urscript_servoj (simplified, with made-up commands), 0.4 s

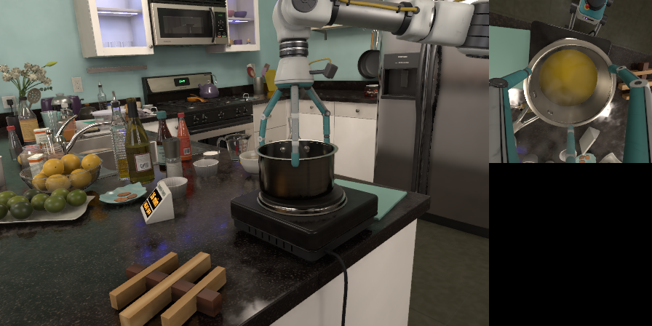R joints 93 35 -81 89 99 -99 -19, 618 -140 170, -9 9 -99, 26 96 7, 155, tips 0 -83 199, 75 45 199, -70 41 200. Torso joints 408. Base. Camera 100 392 371, 76 -58 -28, -62 -79 -5
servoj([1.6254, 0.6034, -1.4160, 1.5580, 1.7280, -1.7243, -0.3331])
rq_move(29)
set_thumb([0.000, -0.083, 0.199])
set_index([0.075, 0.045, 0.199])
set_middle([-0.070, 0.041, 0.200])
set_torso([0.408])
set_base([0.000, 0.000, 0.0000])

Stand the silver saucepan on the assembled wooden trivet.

servoj([1.6450, 0.5969, -1.4022, 1.5444, 1.7483, -1.7516, -0.3334])
rq_move(50)
set_thumb([0.000, -0.043, 0.202])
set_index([0.025, 0.010, 0.201])
set_middle([-0.023, 0.015, 0.201])
